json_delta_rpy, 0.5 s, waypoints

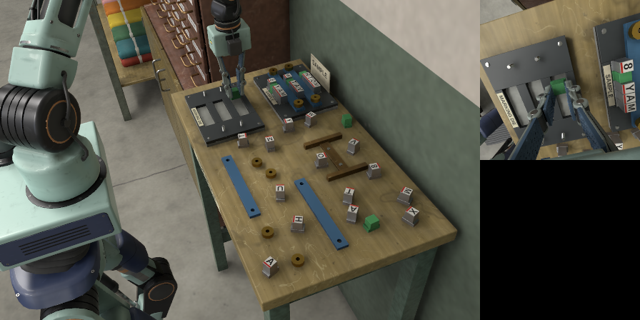R 463 309 916, -1 0 -100, 100 -1 -1, 20. Base. Camera 182 -706 1622, 19 71 -68, 94 -34 -9

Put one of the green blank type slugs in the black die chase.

{"arm": {"position": {"x": 0.5, "y": 4.3, "z": -3.4}, "rotation": {"roll": 0.1, "pitch": -0.1, "yaw": 0.1}, "grip": 0.11}, "base": {"forward": -0.2, "left": 0.1, "turn_left": 0.0}}
